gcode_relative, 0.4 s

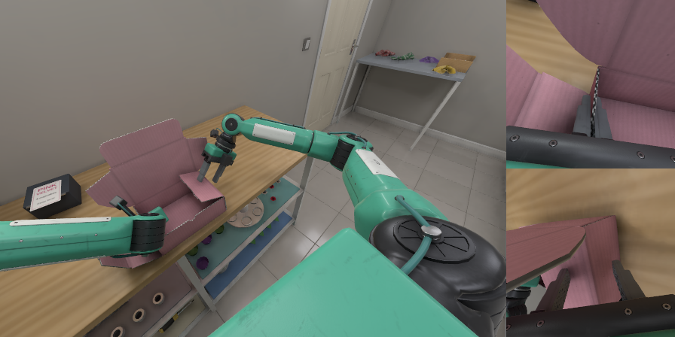R 596 -173 91, -10 63 -77, 13 -76 -63, 59. L 588 63 42, 76 15 -64, 20 -98 1, 2. Base. Head -34 43. Camera 124 -48 567, 61 -41 -68, -56 -83 0

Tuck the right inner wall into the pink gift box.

T1 G91 G1 X2.1 Y20.7 Z-21.8 A-15.8 B-7.6 C0.2 S50.5
T2 G91 G1 X0.0 Y0.0 Z0.0 A0.0 B0.0 C0.0 S0.3
